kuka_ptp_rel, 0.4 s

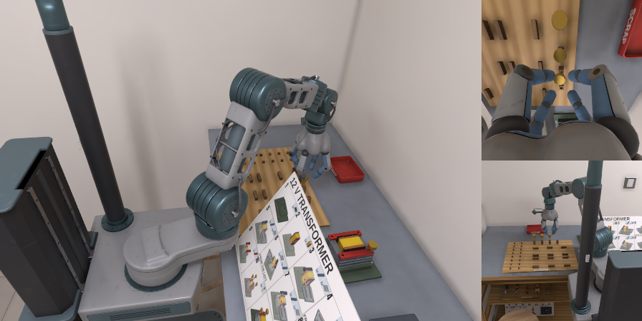R joints -13 -22 20 97 0 63 81, 542 271 111, 0 0 -100, 71 -71 0, 40, tips 0 -30 157, 29 0 157, 0 30 157, -29 0 157. Torso joints 576. Base. Camera 186 -508 764, 13 79 -60, 99 -15 2

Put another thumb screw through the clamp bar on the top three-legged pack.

PTP_REL {A1 0.37, A2 -0.73, A3 0.14, A4 2.44, A5 0.43, A6 -3.03, A7 -0.55}
GRIP(40.0)
